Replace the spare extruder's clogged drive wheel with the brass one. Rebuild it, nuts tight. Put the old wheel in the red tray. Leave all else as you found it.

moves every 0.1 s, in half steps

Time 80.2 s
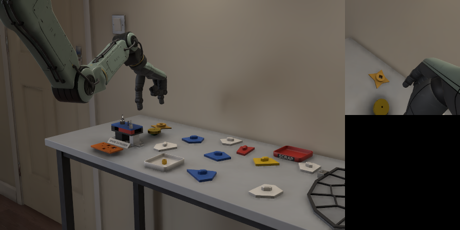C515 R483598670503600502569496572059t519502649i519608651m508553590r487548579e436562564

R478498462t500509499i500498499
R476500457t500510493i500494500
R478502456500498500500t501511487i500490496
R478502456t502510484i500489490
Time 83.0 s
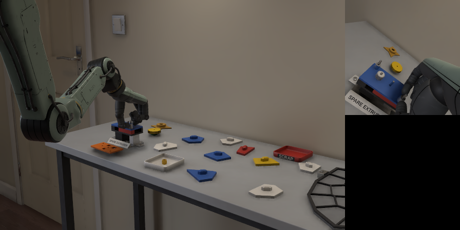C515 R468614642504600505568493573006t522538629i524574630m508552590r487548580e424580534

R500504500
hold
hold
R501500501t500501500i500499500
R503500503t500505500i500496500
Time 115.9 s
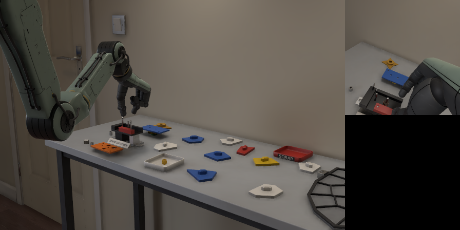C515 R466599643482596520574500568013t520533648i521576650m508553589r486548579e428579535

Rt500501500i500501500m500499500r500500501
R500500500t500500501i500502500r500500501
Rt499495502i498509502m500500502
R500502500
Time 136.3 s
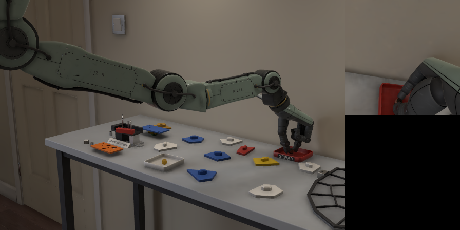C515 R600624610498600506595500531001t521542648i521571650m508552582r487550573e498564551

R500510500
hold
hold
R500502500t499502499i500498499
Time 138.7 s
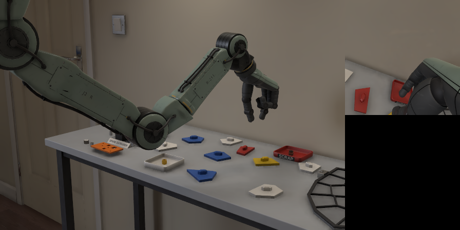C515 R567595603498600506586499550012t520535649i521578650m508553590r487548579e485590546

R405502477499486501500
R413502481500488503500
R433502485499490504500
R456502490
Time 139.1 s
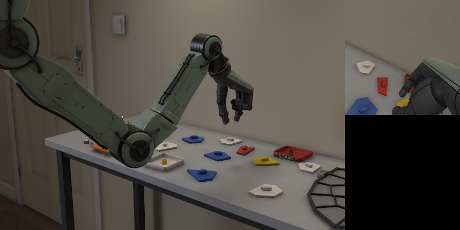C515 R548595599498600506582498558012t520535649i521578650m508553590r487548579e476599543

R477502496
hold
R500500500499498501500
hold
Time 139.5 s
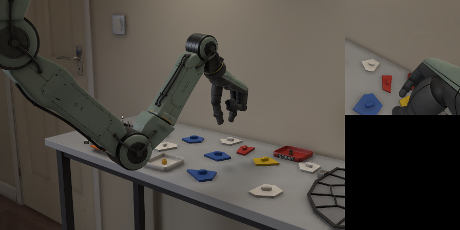C515 R545595599497600505581500559012t520535649i521578650m508553590r487548579e475600543

hold
hold
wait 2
Re496494496
R500502500e491490495
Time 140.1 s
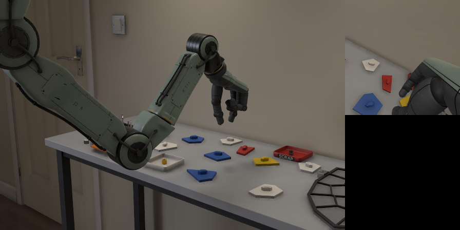C515 R545595599497600505581500559012t520535649i521578650m508553590r487548579e475600542

R500502500e488490492
Re488488492
Re487484491
R500502500e485484489
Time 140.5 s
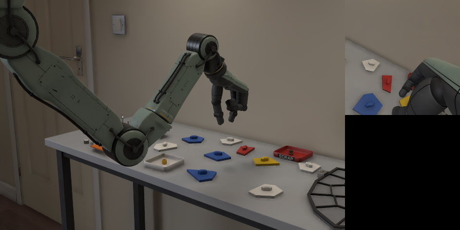C515 R545595599497600505581500559012t520535649i521578650m508553590r487548579e472597541

Re484482488
Re484480488
Re484478488
Re484478488
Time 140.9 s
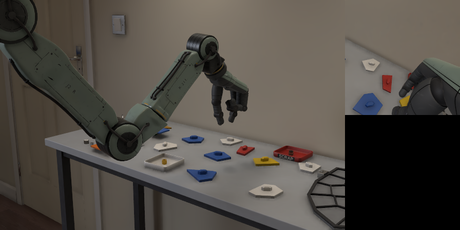C515 R545595599496600504581500559012t520535649i521578650m508553590r487548579e469592538

Re484476488
Re484476488
Re484474488
Re484474488
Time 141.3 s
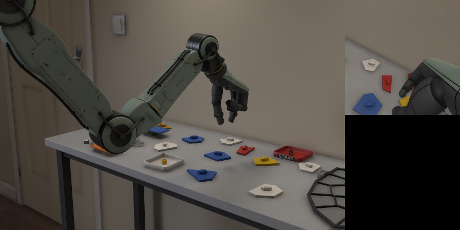C515 R545595599496600504581500559012t520535649i521578650m508553590r487548579e465586536

Re485474489
Re485474489
Re485472489
Re485470489
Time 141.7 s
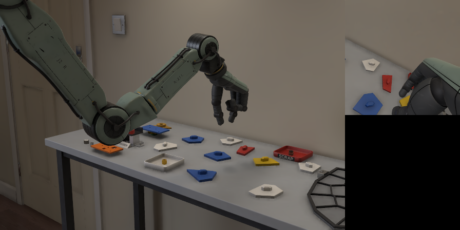C515 R545595599496600504581500559012t520535649i521578650m508553590r487548579e462580534

Re485470489
Re487470491
R500498500e490476493
Re493482496
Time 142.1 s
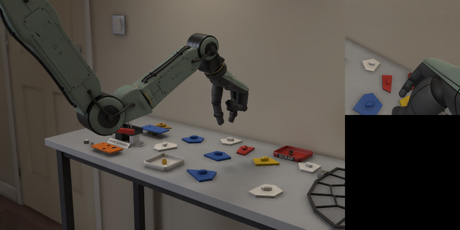C515 R545595599497600505581500559012t520535649i521578650m508553590r487548579e459573532

Re494486495
R500498500
Re499494499
hold
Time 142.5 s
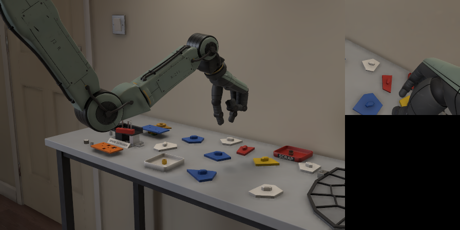C515 R545595599497600505581500559012t520535649i521578650m508553590r487548579e458571532

hold
hold
hold
R479498497500504500500
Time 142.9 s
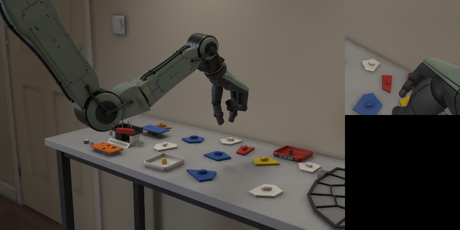C515 R545595599497600505581500558012t520535649i521578650m508553590r487548579e458571532

R454498491500508500500
R426498487500512500500
R403498486500514500500
R394500483500516500500
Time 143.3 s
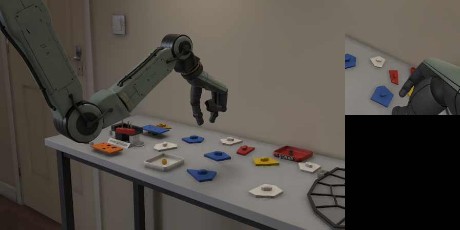C515 R527595596498600505586499550012t520535649i521578650m508553590r487548579e446577528

R393502482500518503500
R393506482500520503500
R397514483499520501500
R416534486499518501500
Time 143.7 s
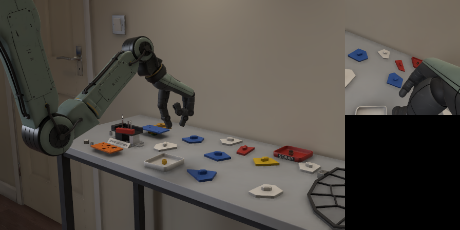C515 R504597593499600506593499536012t520535649i521578650m508553590r487548579e430583520

R439554491499512501500
R466556496499508501500
R487548499
R497528500500502503500
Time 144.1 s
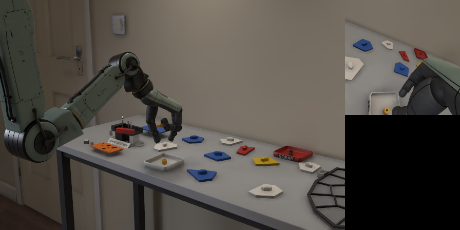C515 R497608592498600506595500531012t520535649i521578650m508553590r487548579e422584513

hold
R499500499500500500500
hold
R500502500
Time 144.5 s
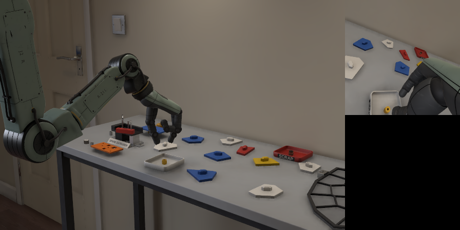C515 R497609592498600506595500531012t520535649i521578650m508553590r487548579e421584512

R501516501
R501532501
R501546501
R500550500
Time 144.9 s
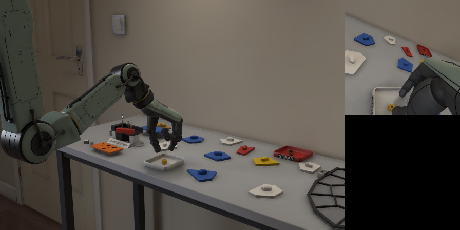C515 R497617592498600506595501531012t520535649i521578650m508553590r487548579e420584511

R500542500
R500530500
R500526500
R500522500
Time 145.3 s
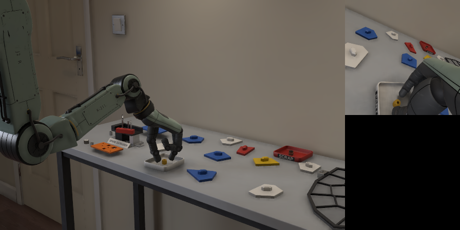C515 R497624592498600506595500531012t520535649i521578650m508553590r487548579e419585509

R499514499
hold
hold
hold
R500498503t500504500i500496500
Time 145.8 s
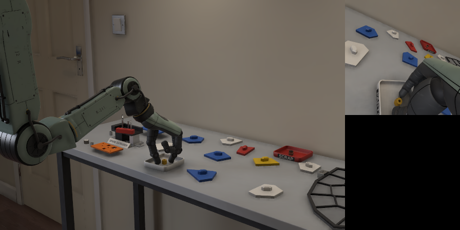C515 R497625592498600506595500531012t520535649i521578650m508553590r487548579e419585509

Rt500505500i501495500
R501500501t500505500i501494500
Rt500505500i501494500
Rt499505500i500495500
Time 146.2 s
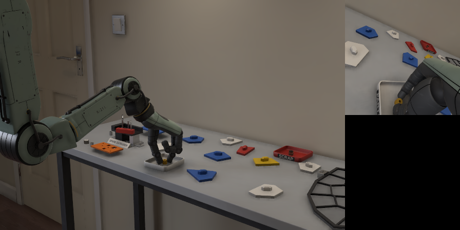C515 R497625592498600506595500531003t520540649i522571651m508553590r487548579e419585509

Rt500502500
Rt500503499i500496499m500500499r500500499
Rt501504498i501496498m500500496r500500497
Rt501507498i501494498r500500496
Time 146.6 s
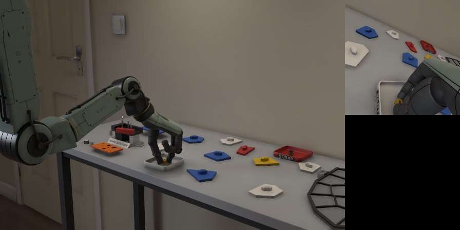C515 R497625592498600506595500531002t519541649i521570650m508553588r487548578e419585509

Rm500500496
Rt501506499m500500496r500501497
hold
R500498500
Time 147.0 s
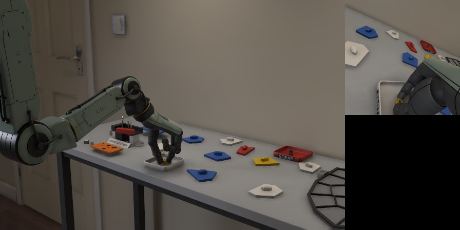C515 R497625592498600506595500531001t519541649i522570650m508553583r487549574e419585509

R500486500m500500499r500501498
R500470500
R499452501500502500500
R497438503500508500500
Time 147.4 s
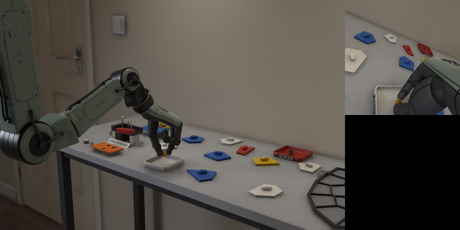C515 R497619592498600506595500530001t519541649i521570650m508553582r487550572e420584510

R493420510500512500500
R488406519500514500500
R481414534499518501500
R473434548497522500500
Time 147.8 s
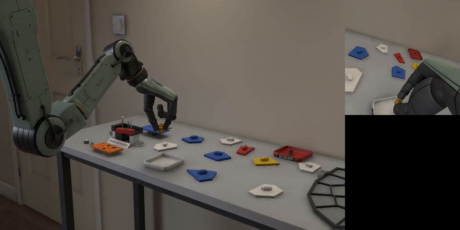C515 R494598598499600507599500517001t519541649i521570650m508553582r487550572e425583519

R463462566497526500500
R452484581499526501500
R447496589500526500500
R444500592500526500500
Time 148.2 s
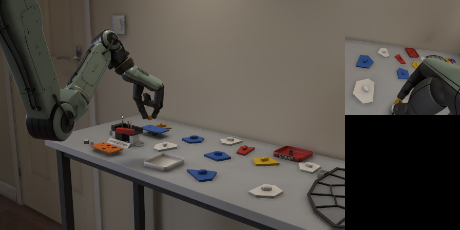C515 R484595616501600506600499496001t519541649i521570650m508553582r487550572e427579536

R444500592501524501500
R446498594501524501500
R444500592500524500500
R446500591500524500500
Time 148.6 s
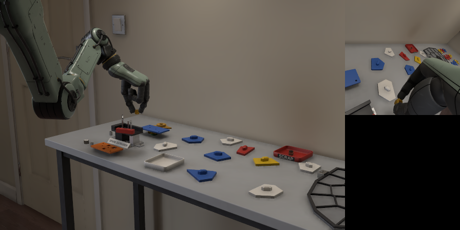C515 R472595637502600505597499477001t519541649i521570650m508553582r487550572e425571555

R452506581501524501500
R461514564501522501500
R475528542501514501500
R487538523501506501500
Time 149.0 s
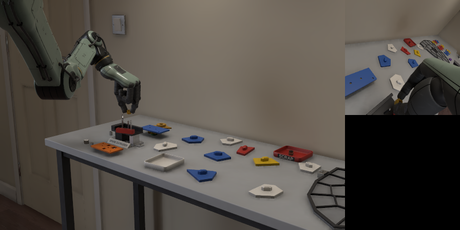C515 R465600650503600505593499464001t519541649i521570650m508553582r487550572e423560570

R495538509
R497528503501500501500
R499514499
R501504499
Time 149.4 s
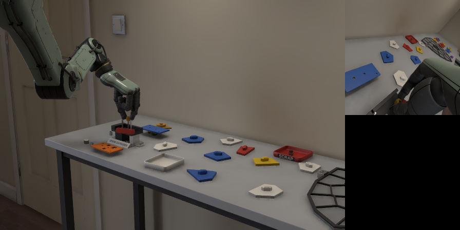C515 R464605651502600506593500463001t519541649i521570650m508553582r487550572e423560571

hold
hold
R500502500
R497504500
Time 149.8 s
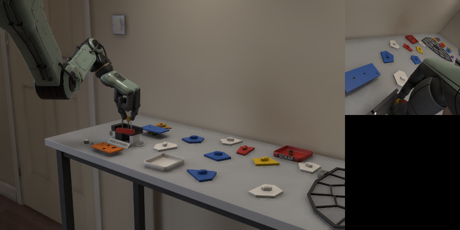C515 R464605651502600506593500463001t519541649i521570650m508553582r487550572e423560570

R497506500
R500506500
hold
hold
hold
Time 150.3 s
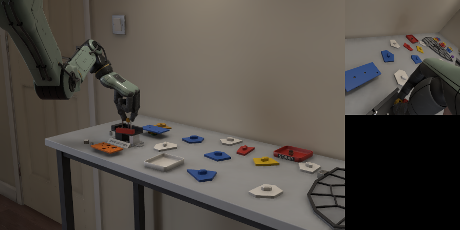C515 R464606651502600506593500463001t519541649i521570650m508553582r487550572e423560570

R500508500
R500516500t502506499m500500499
R500520500
R500520500
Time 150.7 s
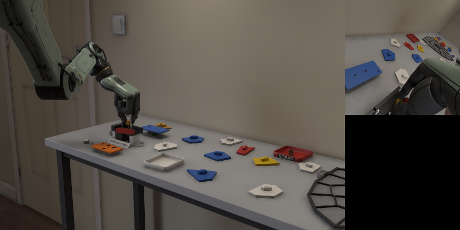C515 R464609651502600506593500463001t520541649i522570650m508553582r487550572e423561570

R500520500
R500520500
R500518500
R501514499
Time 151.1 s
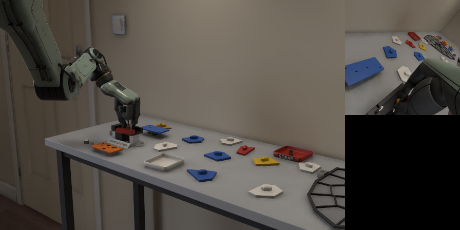C515 R464613651502600506593500463001t520541649i521570650m508553582r487550572e423561570

hold
R500502500
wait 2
Rt501505498i500496499
Rt500502500i500499500
Rt500499500i500501500
hold
Rt500499500i500501500
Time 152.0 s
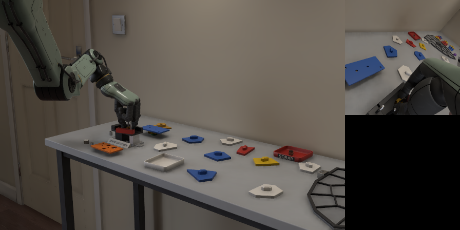C515 R464614651502600506593500463003t520540649i521571650m508553581r487550572e423561570

R500498500t500498500i500501500
R500486500t500496500i500503500
R500472500t500492500i499506500m500500502r500499502
R499452499t500494500m500499504r500499505
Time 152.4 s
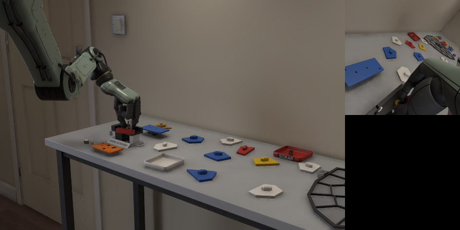C515 R464611651502600506593500463008t520537649i521574650m508553582r487550573e423561570

R500440500500498500500t500498500m500499506r500499506
R501446499501488501500
R503460494501478501500t500501499r500500503
R504476490504470501500m500500502
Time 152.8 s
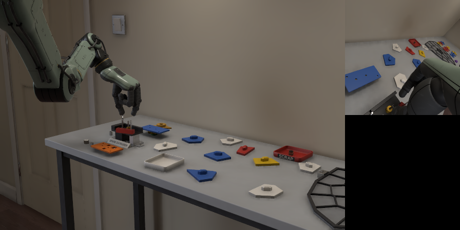C515 R464600651501600507596501472011t520534649i521578651m508552588r487549579e423562568

R504490490506466503500
R504498490506464503500
R503498494506464503500
R503500494504464501500
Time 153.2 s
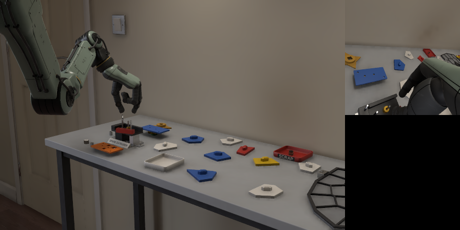C515 R464598649497599511600503496011t520534648i521578651m508552589r487549580e423569558

R502500491507464501500
R502500491507466501500
R502500491506466503500
R504500493506464503500
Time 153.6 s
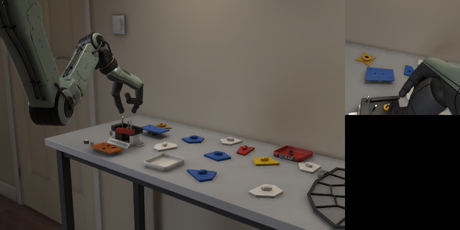C515 R465598647492599514596504527011t520534648i521578651m508552589r487549580e425574549

R504500493506464503500
R504500493506464503500
R502500491506464503500
R504500493506464503500
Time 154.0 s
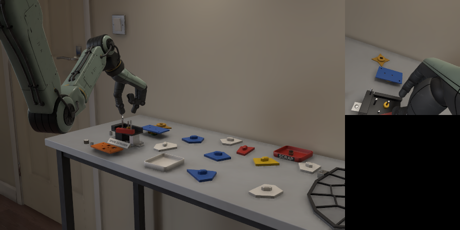C515 R465598646487598515585504553011t520534648i521578651m508552589r487549580e427577542

R504500493507464504500
R503502494507466504500
R503502494506466503500
R504502493506466503500
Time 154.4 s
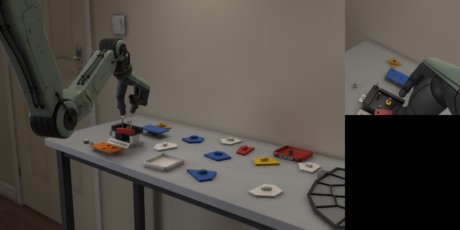C515 R465598645481597515567502574011t520534648i521578651m508552589r487549580e429578538

R505504491506466503500
R504506493504474501500
R501504496503484503500
R500502497501492501500
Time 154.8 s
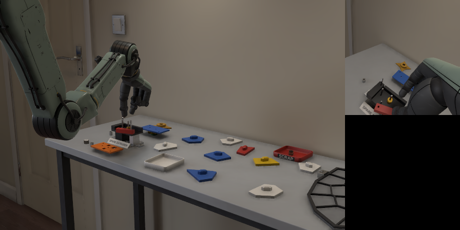C515 R466599643477596514551500586011t520534648i520578651m508552589r487549580e431578536

hold
hold
R500514500500498500500
R500528500
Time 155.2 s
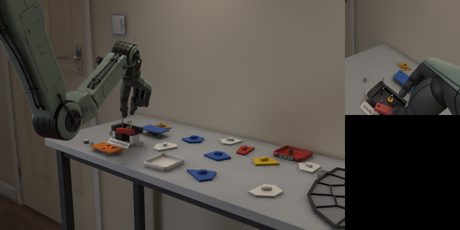C515 R466600643477596514549500587011t520534648i520578651m508552589r487549580e432579536

R501542499
R501548499
R500542500500500500500
R500530500
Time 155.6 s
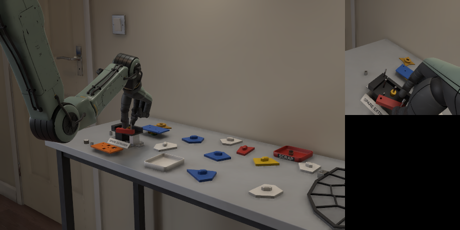C515 R466609643476596513549500587011t520534648i520578651m508552589r487549580e430579533

R500526500
R500522500
R500514500
hold
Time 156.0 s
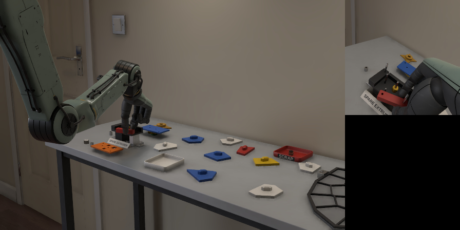C515 R466615643476596513548500587011t520534648i521577651m508552589r487549580e430580532

hold
Rt500501500i501497499
Rt500504500i501493499
Ri501494500
Rt500504500
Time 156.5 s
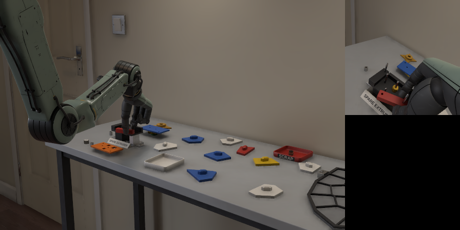C515 R466615643476596513549500587006t520537648i521572650m508552589r487549580e430580532

Rt500503500
Rt500501500i500498499
Rt500504499i501493498m500500499r500500498
Rt500509497i501489496m500500496r500500496
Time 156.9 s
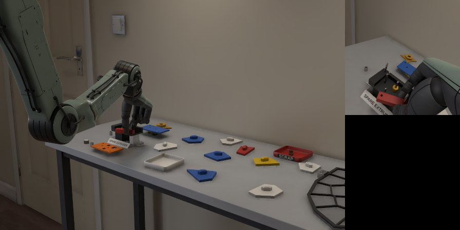C515 R466615643476596513549500587004t520539649i522571650m508552588r487549579e430580532

Rt501510497i502489497
Rt501510497i502489497m500500496r500500496
Rm500500496r500500497
Rm500500496r500500497
